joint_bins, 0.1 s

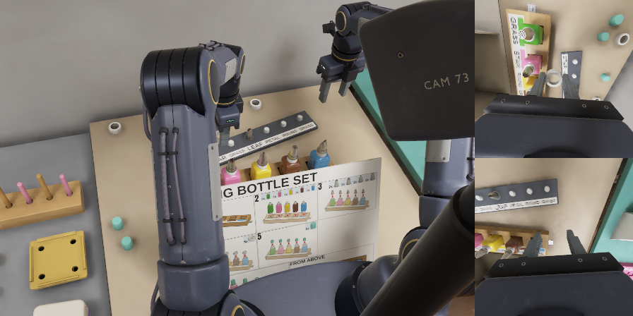R joints 4 48 -2 65 -20 67 -7, 597 -277 182, -1 0 -100, 19 -98 0, 52. L joints -25 53 -7 77 -15 58 121, 542 37 163, 0 0 -100, 100 4 0, 34. Torso joints 572. Base. Camera -133 235 951, 59 -21 -78, -28 -96 5

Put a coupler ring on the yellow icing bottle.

128 128 128 128 128 128 128 120 117 129 124 130 133 128 152 0 128 128 128 128
